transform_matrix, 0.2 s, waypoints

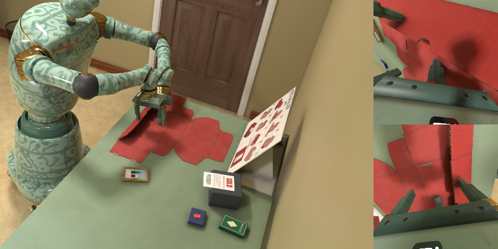R 589 -65 825, 17 -1 -99, -99 0 -17, 110. L 605 8 776, 23 -53 -82, 0 84 -55, 0. Base. Camera 1063 -1344 1830, -19 78 -59, 93 34 15
right matrix: 0.003 -0.985 0.172 0.589 -1.000 -0.004 -0.008 -0.065 0.008 -0.172 -0.985 0.825; gripper: 0.110
left matrix: -0.974 0.001 0.225 0.605 -0.122 0.838 -0.532 0.008 -0.189 -0.546 -0.816 0.776; gripper: 0.000
base: 0.000 0.000 0.000

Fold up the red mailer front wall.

right matrix: 0.004 -0.984 0.181 0.563 -1.000 -0.007 -0.014 -0.065 0.015 -0.180 -0.983 0.833; gripper: 0.084
left matrix: -0.977 -0.005 0.211 0.603 -0.116 0.848 -0.517 0.009 -0.177 -0.530 -0.829 0.762
